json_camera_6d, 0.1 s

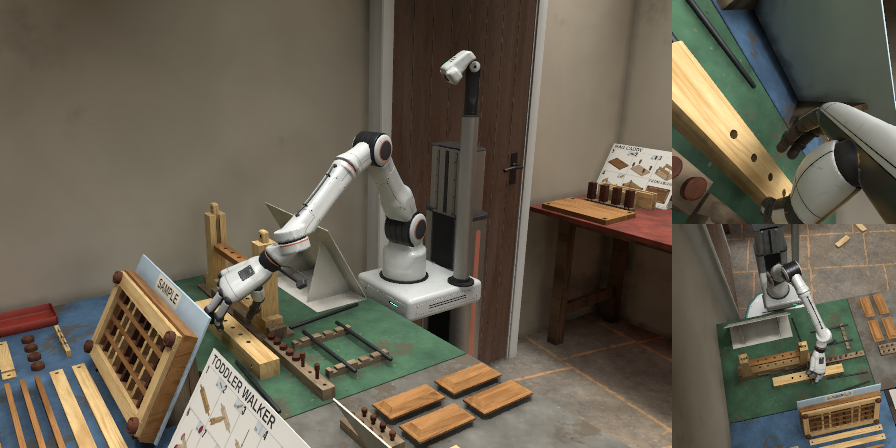R -283 265 1748, -25 73 63, -84 16 -52, 72, tips 21 20 177, 33 113 178, 9 114 178, -14 57 94, -30 55 84. Base. Camera 1595, 0 -96 -29
{"arm": {"position": [-0.283, 0.265, 1.748], "rotation": [0.481, 0.662, -0.576, -0.840, 0.159, -0.518], "gripper": 0.072, "thumb": [0.021, 0.020, 0.177], "index": [0.033, 0.113, 0.178], "middle": [0.009, 0.114, 0.178], "ring": [-0.014, 0.057, 0.094], "little": [-0.030, 0.055, 0.084]}, "base": [0.000, 0.000, 0.000]}

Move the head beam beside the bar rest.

{"arm": {"position": [-0.287, 0.282, 1.758], "rotation": [0.480, 0.662, -0.576, -0.840, 0.159, -0.518], "gripper": 0.072, "thumb": [0.022, 0.020, 0.176], "index": [0.033, 0.113, 0.178], "middle": [0.009, 0.113, 0.178], "ring": [-0.014, 0.057, 0.094], "little": [-0.030, 0.055, 0.084]}, "base": [0.000, 0.000, 0.000]}
